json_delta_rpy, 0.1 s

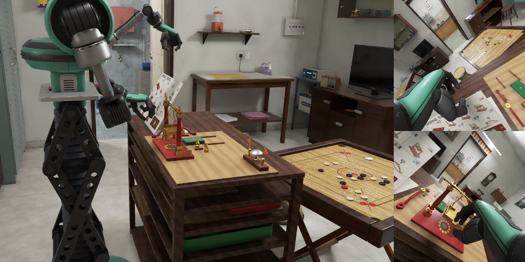R 288 143 165, 39 -7 -92, 92 3 39, 14, tips 14 32 124, 24 61 126, 6 61 125, -10 40 66, -22 39 59. L 473 398 428, 7 -1 -100, -100 0 -7, 15, tips 18 -27 112, 17 -69 116, 6 -43 81, -10 -40 66, -21 -39 60. Base. Camera -61 -1365 563, 35 89 -29, 94 -35 3

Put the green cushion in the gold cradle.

{"left": {"grip": 0.85, "thumb": {"thumb_x": -1.4, "thumb_y": 9.5, "thumb_z": 0.1}, "index": {"index_x": 1.5, "index_y": -8.2, "index_z": -0.4}, "middle": {"middle_x": 1.0, "middle_y": -24.1, "middle_z": 8.5}}}
